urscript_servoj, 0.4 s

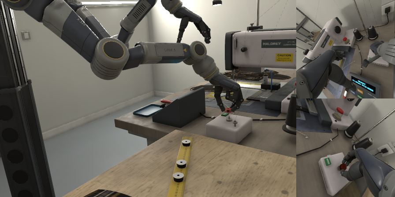R joints 12 50 -55 46 16 -51 40, 682 -132 904, 1 0 -100, 99 -10 1, 18, tips 15 30 124, 24 64 125, 6 63 125, -10 43 56, -22 42 51. L joints -19 52 -7 79 -9 -96 21, 601 23 1133, 0 0 -100, -100 0 0, 96, tips 15 12 123, 21 -106 124, 4 -106 125, -13 -107 122, -28 -104 102. Torso joints 716. Camera 368 -1026 1226, 4 96 -28, 99 -6 -9
servoj([0.2046, 0.8741, -0.9578, 0.8018, 0.2758, -0.8955, 0.7038]) # right
rq_move(207) # right
set_thumb([0.015, 0.030, 0.124]) # right
set_index([0.024, 0.064, 0.125]) # right
set_middle([0.006, 0.063, 0.125]) # right
set_ring([-0.010, 0.043, 0.056]) # right
set_little([-0.022, 0.042, 0.051]) # right
servoj([-0.3281, 0.8989, -0.1158, 1.3755, -0.1643, -1.6729, 0.3610]) # left
rq_move(0) # left
set_thumb([0.015, 0.012, 0.123]) # left
set_index([0.021, -0.106, 0.124]) # left
set_middle([0.004, -0.106, 0.125]) # left
set_ring([-0.013, -0.107, 0.122]) # left
set_little([-0.028, -0.104, 0.102]) # left
set_torso([0.716])

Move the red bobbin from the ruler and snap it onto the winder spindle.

servoj([0.1994, 0.8765, -0.9548, 0.7763, 0.2799, -0.8755, 0.6971]) # right
rq_move(247) # right
set_thumb([0.016, 0.043, 0.120]) # right
set_index([0.023, 0.058, 0.123]) # right
set_middle([0.006, 0.056, 0.122]) # right
